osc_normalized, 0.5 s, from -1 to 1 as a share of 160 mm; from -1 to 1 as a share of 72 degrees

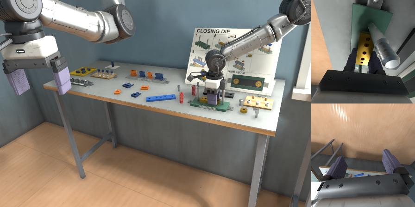R 547 -257 1118, 0 0 -100, 0 -100 0, 94. L 53 145 833, 0 0 -100, -94 34 0, 32. Base. Camera 968 80 1304, -87 -18 -47, -16 98 -8

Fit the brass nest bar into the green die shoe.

[0.000, 0.000, 0.000, 0.000, 0.000, 0.000, -1.00, 0.000, 0.000, -0.022, 0.004, 0.000, 0.000, 0.09, 0.000, 0.000, 0.000]
